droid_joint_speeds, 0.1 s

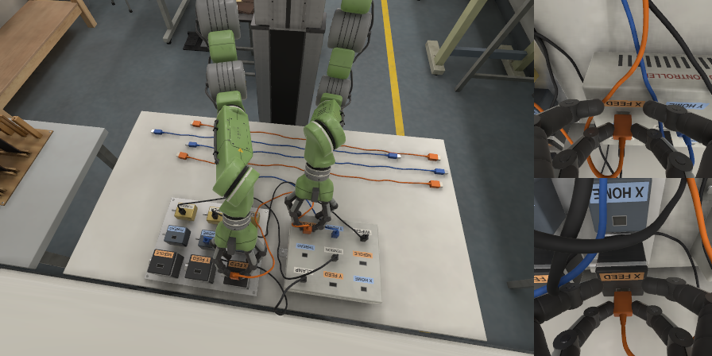R joints -16 53 1 48 146 86 82, 782 -36 924, 51 -1 -86, 2 100 0, 36, tips 18 -26 131, 18 26 131, -18 15 146, -18 -16 146. L joints -9 19 7 97 139 112 61, 640 131 910, 52 -1 -86, 0 100 -1, 36, tips 18 26 130, 18 -26 131, -18 -16 146, -18 16 146. Torso joints 700. Base. Camera 865 68 1580, -46 -9 -89, -14 99 -3

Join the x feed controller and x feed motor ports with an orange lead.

[0.00, -0.09, 0.09, 0.13, -0.06, 0.15, -0.07, 0.72, 0.000, 0.000, 0.000, 0.000, 0.000, 0.000, 0.000, 0.000, 0.000, 0.000, 0.000, 0.000, 0.00, -0.03, 0.05, 0.06, -0.06, 0.10, -0.05, 0.71, 0.000, 0.000, 0.000, 0.000, 0.000, 0.000, 0.000, 0.000, 0.000, 0.000, 0.000, 0.000, 0.000, 0.000, 0.000, 0.00]
